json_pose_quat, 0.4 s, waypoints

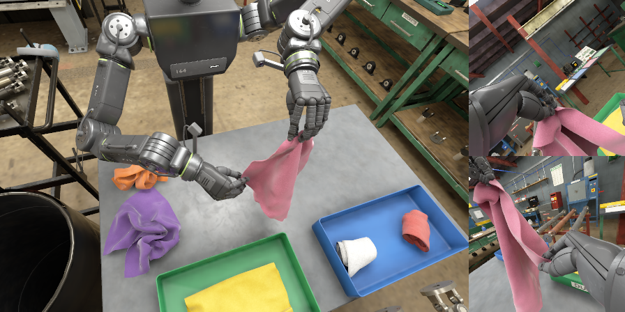R 582 -7 1075, -7 85 -53, 98 15 11, 0, tips 14 33 105, 18 42 105, 2 38 105, -11 39 102, -24 40 91. L 598 69 1240, 55 -17 -81, -78 23 -58, 0, tips 11 -33 105, 21 -38 104, 1 -41 106, -11 -38 102, -23 -40 92. Base. Camera 802 -150 1563, -50 24 -83, 33 94 8
{"right": {"position": [0.582, -0.007, 1.075], "rotation": [0.333, -0.549, -0.681, -0.352], "gripper": 0.000, "thumb": [0.014, 0.033, 0.105], "index": [0.018, 0.042, 0.105], "middle": [0.002, 0.038, 0.105], "ring": [-0.011, 0.039, 0.102], "little": [-0.024, 0.040, 0.091]}, "left": {"position": [0.598, 0.069, 1.240], "rotation": [0.180, -0.570, 0.763, -0.246], "gripper": 0.000, "thumb": [0.011, -0.033, 0.105], "index": [0.021, -0.038, 0.104], "middle": [0.001, -0.041, 0.106], "ring": [-0.011, -0.038, 0.102], "little": [-0.023, -0.040, 0.092]}, "base": [0.000, 0.000, 0.000]}

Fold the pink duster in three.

{"right": {"position": [0.597, -0.031, 1.102], "rotation": [0.211, -0.555, -0.722, -0.357], "thumb": [0.015, 0.051, 0.097], "index": [0.017, 0.032, 0.102], "middle": [0.003, 0.034, 0.103]}, "left": {"position": [0.610, 0.084, 1.238], "rotation": [0.185, -0.548, 0.771, -0.267], "gripper": 0.001, "thumb": [0.014, -0.052, 0.097], "index": [0.017, -0.031, 0.101], "middle": [0.004, -0.034, 0.102]}}
